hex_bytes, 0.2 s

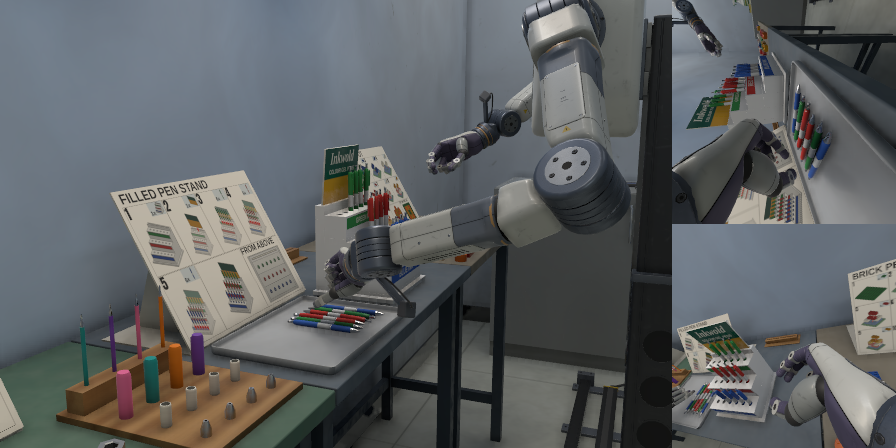R 266 149 1664, -39 57 -73, -85 8 51, 30, tips 15 24 124, 24 69 126, 7 69 125, -10 40 66, -22 39 60. L -25 343 1173, -72 60 36, -41 6 -91, 7, tips 15 -31 124, 16 -63 125, 6 -44 74, -10 -40 66, -22 -39 60. Base. Camera 1221, 0 17 99, 100 1 0

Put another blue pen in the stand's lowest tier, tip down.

800800800800800800AD680080080080080080080080080080080080080080080084B8658268207C78A5EAC800800800800800800800800800800800800800800800800800800
